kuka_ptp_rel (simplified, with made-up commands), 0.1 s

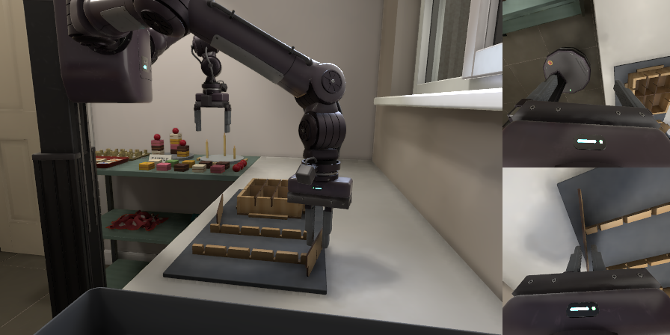R joints 88 52 -121 64 -60 12 44, 528 -451 45, 0 0 -100, -88 47 0, 18. L joints 132 38 -130 139 -59 13 -120, 321 150 210, -1 0 -100, 84 -54 0, 110. Torso joints 739. Base. Camera 345 -1030 301, 9 98 -19, 100 -9 0

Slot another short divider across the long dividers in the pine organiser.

R: GRIP(0.0)
